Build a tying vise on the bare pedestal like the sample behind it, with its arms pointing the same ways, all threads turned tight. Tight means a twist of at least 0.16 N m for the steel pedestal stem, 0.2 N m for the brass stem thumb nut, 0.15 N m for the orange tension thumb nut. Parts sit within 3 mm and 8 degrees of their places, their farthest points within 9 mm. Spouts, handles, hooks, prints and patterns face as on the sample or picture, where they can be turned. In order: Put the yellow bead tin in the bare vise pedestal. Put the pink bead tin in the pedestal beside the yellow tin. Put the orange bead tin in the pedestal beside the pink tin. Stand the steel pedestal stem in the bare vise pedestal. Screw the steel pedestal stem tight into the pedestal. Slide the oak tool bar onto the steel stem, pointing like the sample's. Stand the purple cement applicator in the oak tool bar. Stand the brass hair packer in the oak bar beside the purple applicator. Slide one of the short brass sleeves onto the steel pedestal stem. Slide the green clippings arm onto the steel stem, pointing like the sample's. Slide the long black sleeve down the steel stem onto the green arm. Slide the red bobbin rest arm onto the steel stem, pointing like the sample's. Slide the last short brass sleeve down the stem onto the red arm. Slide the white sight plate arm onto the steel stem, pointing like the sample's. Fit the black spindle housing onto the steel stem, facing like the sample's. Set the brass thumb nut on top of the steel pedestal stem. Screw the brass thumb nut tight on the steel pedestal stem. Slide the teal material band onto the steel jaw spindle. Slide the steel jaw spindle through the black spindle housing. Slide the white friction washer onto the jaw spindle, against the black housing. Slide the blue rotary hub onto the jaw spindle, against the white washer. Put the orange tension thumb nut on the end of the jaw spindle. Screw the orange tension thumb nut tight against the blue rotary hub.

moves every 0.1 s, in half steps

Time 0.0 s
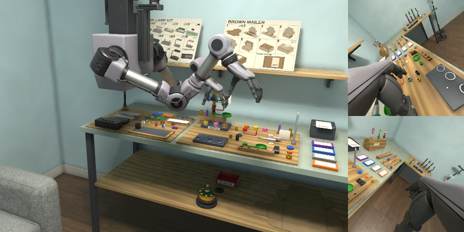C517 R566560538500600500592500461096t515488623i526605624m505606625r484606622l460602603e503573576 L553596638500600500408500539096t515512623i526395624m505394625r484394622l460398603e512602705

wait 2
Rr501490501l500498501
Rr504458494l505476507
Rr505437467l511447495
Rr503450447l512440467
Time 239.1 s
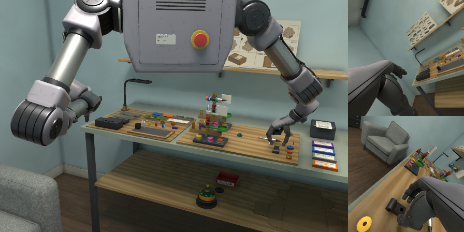C517 R623626583500600500408500539037t515521624i523573625m505573625r489540566l473538559e613545511 L412578546494586550510550414096t515512623i526395624m505394625r484394622l460398603e419550421

hold
hold
hold
R500512500
R500522500500502502500
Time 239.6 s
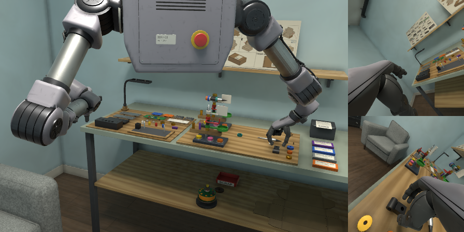C517 R623628583500600500408500539037t515521624i523573625m505573625r489540566l473538559e613546512 L412578547494586550510550414096t515512623i526395624m505394625r484394622l460398603e419550421

R498524500
R498522500
R500520500
R500518502
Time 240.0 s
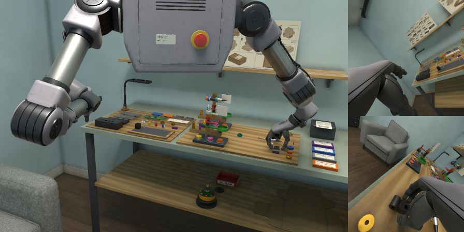C517 R623632583499600500408499540037t515521624i523573625m505573625r489540566l473538559e610547516 L412578547494586550510550414096t515512623i526395624m505394625r484394622l460398603e419550421

hold
hold
R500500498
hold
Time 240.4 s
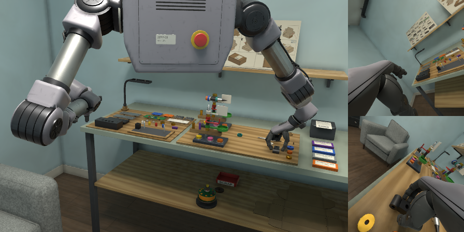C517 R623633583500600500408500540037t515521624i523573625m505573625r489540566l473538559e609547517 L412578547494586550510550414096t515512623i526395624m505394625r484394622l460398603e419550421

Rt500502500i500499500m500499500
Rt500505500i500496500m500495500
hold
Rt500504500i500496500m500495500
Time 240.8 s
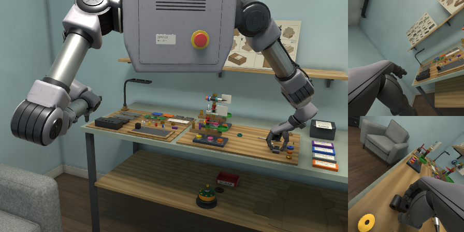C517 R623633583500600500408500540028t515525624i522569625m505568625r489540566l473538559e609548517 L412578547494586550510550414096t515512623i526395624m505394625r484394622l460398603e419550421

Rt500504500i500496500m500495500
Ri500496500m500495500
Rt500504500i500496500m500495500
Rt500499500i500496500m500500499
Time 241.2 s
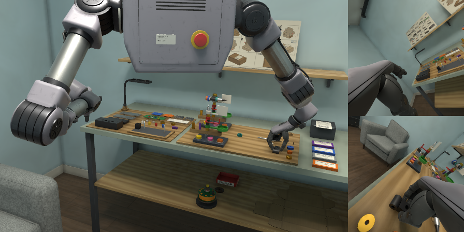C517 R623633583500600500408500540022t515528625i522565625m505564626r489540566l473538559e609547517 L412578547494586550510550414096t515512623i526395624m505394625r484394622l460398603e419550421

Ri500496500m500501500
Rt501505499i500499500m500497499
Rt501513497i500498499m500494499r500500497l500500498
Rt502517495i500495498m500492497
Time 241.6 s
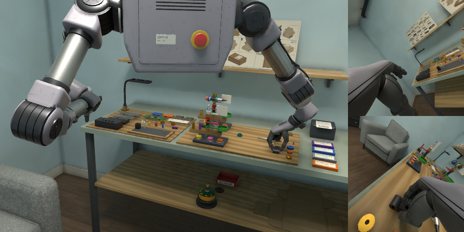C517 R623633583500600500408500540020t515529624i522564625m505563625r489540564l473538558e609547517 L412578547494586550510550414096t515512623i526395624m505394625r484394622l460398603e419550421

Rt501515496r500500497l500500497
Ri499493498m500492497r500500497
Rl500500498
Rr500500497l500500498
hold
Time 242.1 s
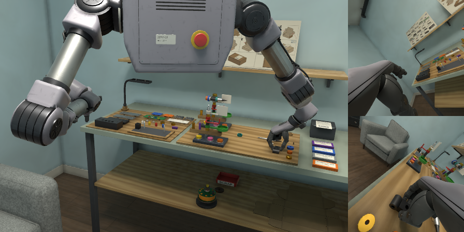C517 R623633583500600500408500540019t515529624i522564625m505563625r489540560l473538555e609547517 L412578547494586550510550414096t515512623i526395624m505394625r484394622l460398603e419550421

R500498500r500501497l500501498
R500484500
R500466498
R494450485r500501498l500501498
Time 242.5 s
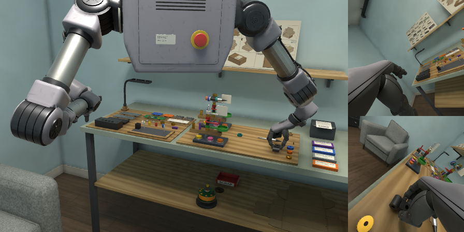C517 R623630583500600500408500540019t515529624i522564625m505563625r488541557l473539553e611547514 L412578547494586550510550414096t515512623i526395624m505394625r484394622l460398603e419550421

R480438471500498500500
R451432473
R425430487500498502500
R408432505500498502500
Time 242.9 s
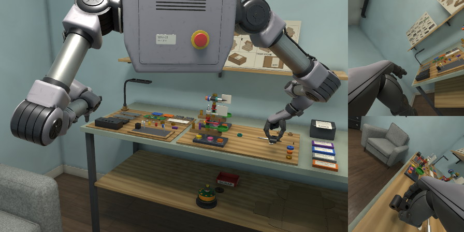C517 R614616579500600500408500539019t515529624i522564625m505563625r488542556l472540551e622539499 L412578546494586550510550414096t515512623i526395624m505394625r484394622l460398603e419550421

R407436515500496502500
R406440523
R409444527500498502500
R407446531500498502500
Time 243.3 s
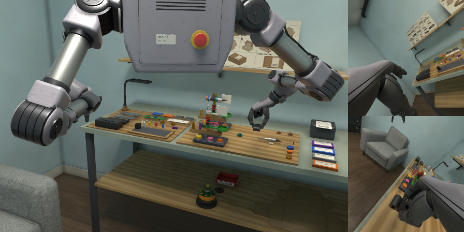C517 R594603583500600500407500537019t515529624i522564625m505563625r488542556l472540551e622540497 L412578546494586550510550414096t515512623i526395624m505394625r484394622l460398603e419550421

R408446535
R407448539500498500500
R409452541500498500500
R407454545500496502500
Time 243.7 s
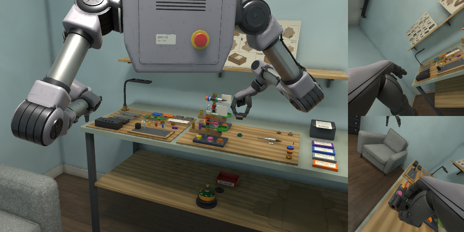C517 R575593590500600500407500535019t515529624i522564625m505563625r488542556l472540551e609552505 L412578546493586550510550414096t515512623i526395624m505394625r484394622l460398603e419550421

R408458547
R410462550
R409464556500498500500
R412472564
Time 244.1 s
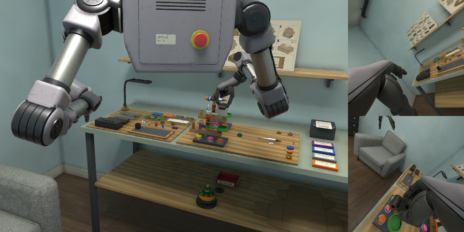C517 R556585601499600499406499534019t515529624i522564625m505563625r488542556l472540551e586561519 L412578546493586550510550414096t515512623i526395624m505394625r484394622l460398603e419550421

R419482569500496500500
R438496564
R462508553
R483510532
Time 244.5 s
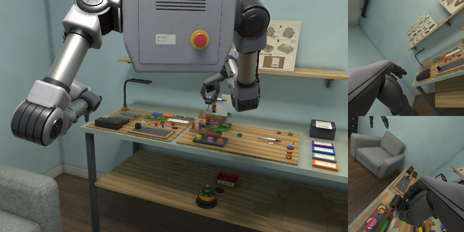C517 R543583614499600499405499532019t515529624i522564625m505563625r488542556l472540551e566560533 L412578547493586550510550414096t515512623i526395624m505394625r484394622l460398603e419550421

hold
R502500500500500500500
hold
hold
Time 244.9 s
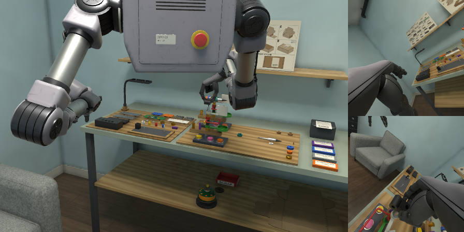C517 R542584615499600499405499532019t515529624i522564625m505563625r488542556l472540551e565560535 L412578547494586550510550414096t515512623i526395624m505394625r484394622l460398603e419550421

hold
hold
R500506500
R500512498500500502500
R498518498
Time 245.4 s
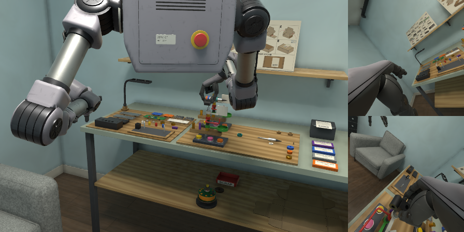C517 R542585615498600499405498532019t515529624i522564625m505563625r488542556l472540551e565560534 L412578547494586550510550414096t515512623i526395624m505394625r484394622l460398603e419550421

R500518498
R500520500
R500520500
R500520500
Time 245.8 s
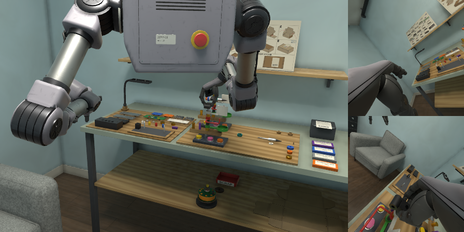C517 R542590615498600499405498532019t515529624i522564625m505563625r488542556l472540551e565561533 L412578547494586550510550414096t515512623i526395624m505394625r484394622l460398603e419550421

R500518500
R500518500
R500516500
R500510500
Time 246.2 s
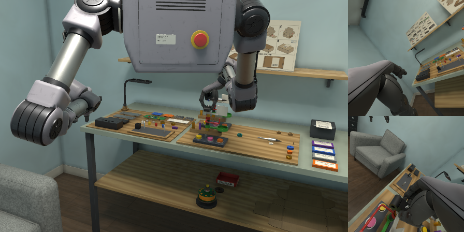C517 R542593615498600499405498532019t515529624i522564625m505563625r488542556l472540551e564561532 L412578547494586550510550414096t515512623i526395624m505394625r484394622l460398603e419550421

hold
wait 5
R500500500t500507498i500497499m500496498
R500502500t500501500i500499500m500499500
Rt500499500i500501500m500501500
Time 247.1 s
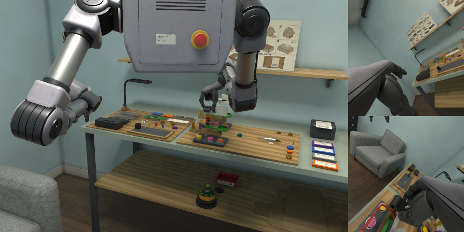C517 R542594615498600499405498532020t515528624i522564625m505563625r488542556l472540551e564561532 L412578547494586550510550414096t515512623i526395624m505394625r484394622l460398603e419550421

hold
Rt500499500i500501500m500501500
Ri500501500m500501500
Rt500495500i500505500m500506500r500500501
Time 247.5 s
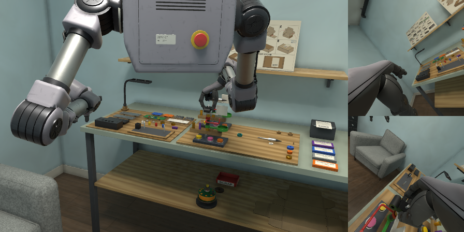C517 R542594615498600499405498532023t515527624i522566625m505565625r488542556l472540551e564561532 L412578547494586550510550414096t515512623i526395624m505394625r484394622l460398603e419550421

Rm500506500r500499505l500499504
Ri500504500r500499505l501498505
Rt500499500i500502500r500499505l501498505
Rr500499505l500499504
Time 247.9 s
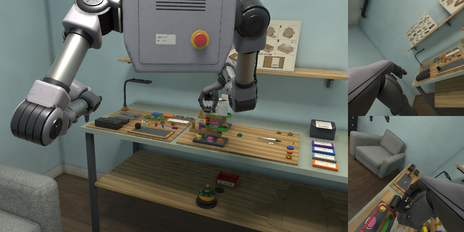C517 R542594615498600499405498532033t515523624i523571625m505571625r489541561l473537556e564561532 L412578547494586550510550414096t515512623i526395624m505394625r484394622l460398603e419550421

Rr500499505l500500503
R500498500t500499500i500501500m500501500
R500486500t500498500i500502500m500502500
R500468500500502500500l500500501
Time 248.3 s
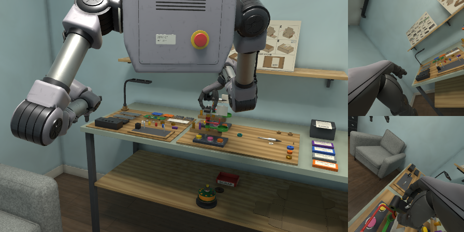C517 R542593615498600499405498532035t515522624i523572625m505572625r489540566l473537559e564561532 L412578547494586550510550414096t515512623i526395624m505394625r484394622l460398603e419550421

R504446499500514500500
R513432494500528500500
R542438478500546500500
R568452463498560500500
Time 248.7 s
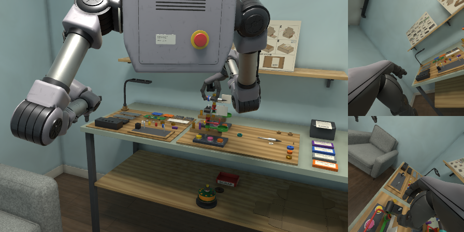C517 R546580613498600500413498550037t515521624i523573625m505573626r489540566l473537560e569562529 L412578547494586550510550414096t515512623i526395624m505394625r484394622l460398603e419550421

R586482452498564500500
R590504448498562500500
R593522445498560500500
R590530448500556498500
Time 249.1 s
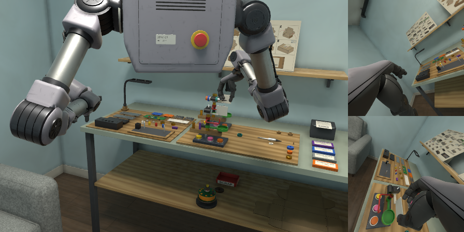C517 R564579603498600499444499583037t515521624i523573625m505573626r489540566l473537560e590562510 L412578547494586550510550414096t515512623i526395624m505394625r484394622l460398603e419550421

R588536450500556498500
R586540450500556500500
R586544450500554500500
R586546452500554500500
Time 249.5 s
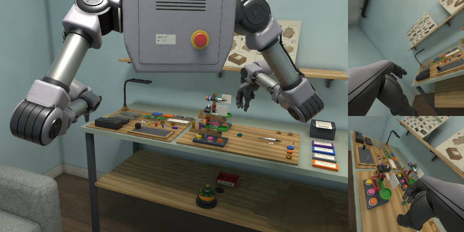C517 R583587592498600500480500598037t515521624i523573625m505573626r489540566l473537560e609554490 L412578547494586550510550414096t515512623i526395624m505394625r484394622l460398603e419550421

R584548453500554500500
R582550453500554500500
R581552455498554498500
R582556453498556498500
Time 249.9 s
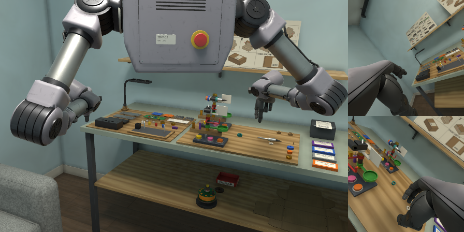C517 R600598583499600500518500598037t515521624i523573625m505573626r489540566l473537560e617545479 L412578546494586550510550414096t515512623i526395624m505394625r484394622l460398603e419550421

R581558455500556500500
R579560455500556500500
R579562457500558498500
R573562458498558498500
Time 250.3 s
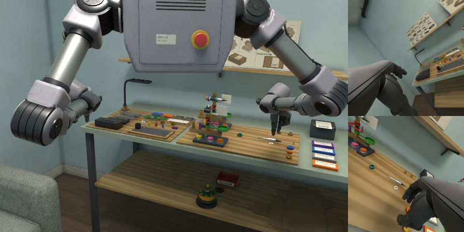C517 R617610573499600501556500583037t515521624i523573625m505573626r489540566l473537560e616544473 L412578547494586550510550414096t515512623i526395624m505394625r484394622l460398603e419550421

R569568459498560500500
R564568465500558500500
R546560474500550498500
R528548486500540498500
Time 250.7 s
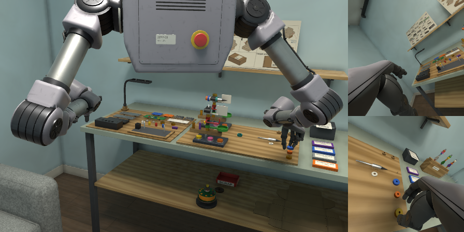C517 R630623566499600500584500554037t515521624i523573625m505573626r489540566l473537560e609552473 L412578546494586550510550414096t515512623i526395624m505394625r484394622l460398603e419550421

R509526495498522498500
R502510498
R500500500500502500500
R500500500
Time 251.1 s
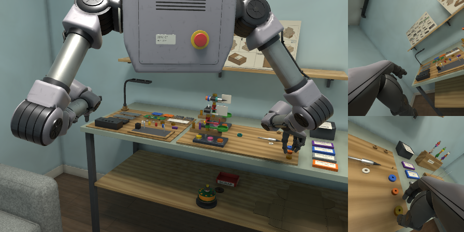C517 R631627565500600500589500546037t515521624i523573625m505573626r489540566l473537560e605555474 L412578547494586550510550414096t515512623i526395624m505394625r484394622l460398603e419550421

R500500500500500500500
hold
hold
R498510502
R498522502
